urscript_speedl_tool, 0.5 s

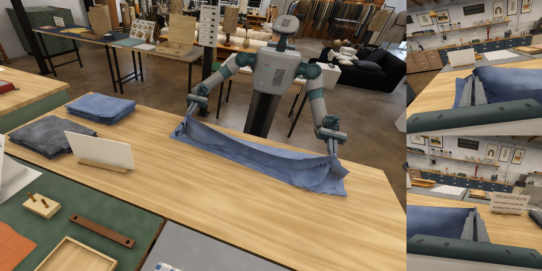R -41 614 985, -33 23 -92, -94 0 34, 6. L 681 615 695, -34 23 -91, -94 0 35, 5. Base. Camera 1617, 5 61 79, 100 -8 0

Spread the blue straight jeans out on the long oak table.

speedl(in_tool([0.043, 0.000, 0.108, 0.00, 0.16, -0.01]), a=5) # right
rq_move(243) # right
speedl(in_tool([0.048, 0.000, 0.095, -0.01, 0.16, 0.01]), a=5) # left
rq_move(255) # left
set_base([0.000, 0.000, 0.000])
